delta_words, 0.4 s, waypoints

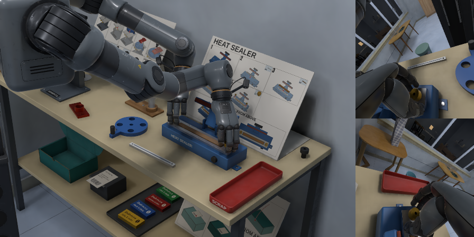R 177 927 1464, 0 100 0, 16 0 -99, 37, tips 17 20 124, 26 73 124, 6 74 125, -13 40 66. L 10 926 1627, 2 100 0, 14 0 99, 37, tips 16 -20 123, 26 -73 125, 6 -74 124, -13 -41 66. Base. Camera 1001, 1 50 87, 100 -2 0

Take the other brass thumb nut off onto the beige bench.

R left 1 up 1 near 1 tipaway 0 open 1t500500500i500500500r500501499 L left 1 up 1 near 1 tipaway 0 close 1t500500500i500500500m500500500r500500499 B500500500
